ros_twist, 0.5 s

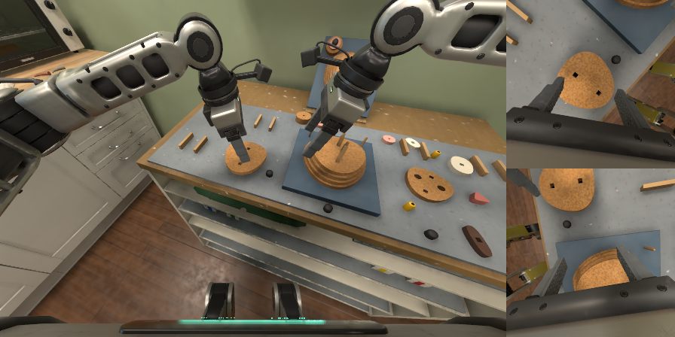R 412 -127 107, 7 29 -95, 97 -25 -1, 81. L 423 25 82, 3 -26 -96, -99 -11 0, 83. Base. Head 0 50. Camera 117 0 353, 64 0 -77, 0 -100 0

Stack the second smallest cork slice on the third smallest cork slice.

right_twist: {linear: {x: -0.006, y: 0.175, z: -0.071}, angular: {x: -0.17, y: 0.06, z: -0.36}}
right_gripper: {position: 0.081}
left_twist: {linear: {x: 0.027, y: 0.092, z: -0.028}, angular: {x: 0.10, y: -0.01, z: -0.36}}
left_gripper: {position: 0.083}
cmd_vel: {linear: {x: 0.000, y: 0.000}, angular: {z: 0.000}}
head: {pan: 0.00, tilt: 0.00}
